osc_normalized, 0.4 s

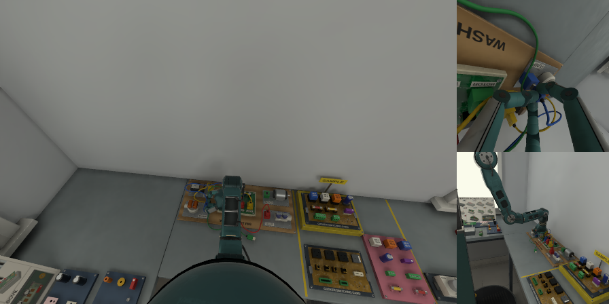R 499 74 58, 16 65 -74, 5 74 67, 6, tips 0 2 143, 14 8 152, -14 8 151. Base. Camera 107 -3 845, 67 -1 -74, -2 -100 0

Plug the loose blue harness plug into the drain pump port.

[-0.002, 0.000, -0.007, 0.001, 0.041, 0.000, 0.52, 0.000, 0.031, -0.025, -0.032, -0.019, -0.056, 0.031, -0.019, -0.056, 0.000, 0.000, 0.000]
